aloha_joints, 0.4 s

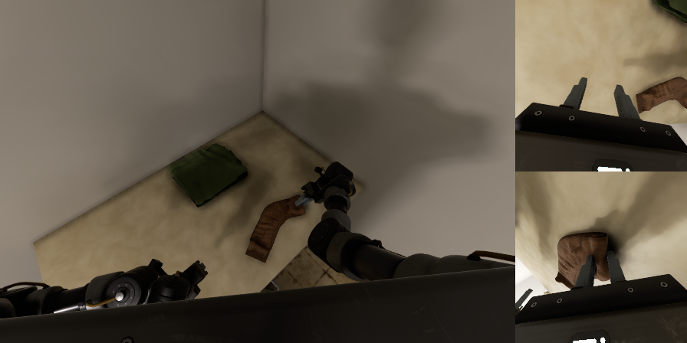R joints 26 -11 43 60 -9 -96 -31, 505 -221 825, -8 54 -84, 12 -83 -54, 23. L joints 17 40 -81 130 -27 -89 146, 255 178 911, 38 0 -93, 53 -82 22, 51. Torso joints 944. Base. Head -5 55. Camera 122 -6 1629, 57 -5 -82, -9 -100 0
[0.295, 0.705, -1.421, 2.272, -0.468, -1.559, 2.540, 0.46, 0.456, -0.195, 0.755, 1.052, -0.164, -1.678, -0.542, 0.21, 0.944, 0.000, 0.000, 0.000, -0.089, 0.961]

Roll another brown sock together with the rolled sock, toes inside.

[0.294, 0.705, -1.420, 2.272, -0.467, -1.558, 2.539, 0.46, 0.457, -0.194, 0.755, 1.033, -0.163, -1.662, -0.543, 0.10, 0.944, 0.000, 0.000, 0.000, -0.090, 0.961]
